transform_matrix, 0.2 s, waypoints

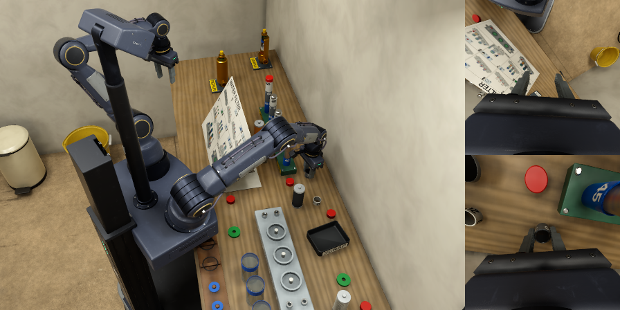R 623 -175 23, 0 0 -100, 18 98 0, 31. L 261 298 393, 0 0 -100, -36 93 0, 52. Base. Camera -315 -980 1416, 39 56 -73, 81 -58 -2
right matrix: -0.984 0.179 -0.001 0.623 0.179 0.984 -0.002 -0.175 0.001 -0.003 -1.000 0.023; gripper: 0.031
left matrix: -0.933 -0.361 0.004 0.261 -0.361 0.933 -0.003 0.298 -0.003 -0.004 -1.000 0.393; gripper: 0.052
base: 0.000 0.000 0.000

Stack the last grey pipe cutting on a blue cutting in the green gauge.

right matrix: -0.984 0.180 0.000 0.621 0.180 0.984 -0.002 -0.172 0.000 -0.002 -1.000 0.059; gripper: 0.021
left matrix: -0.933 -0.361 0.004 0.261 -0.361 0.933 -0.003 0.298 -0.003 -0.005 -1.000 0.393
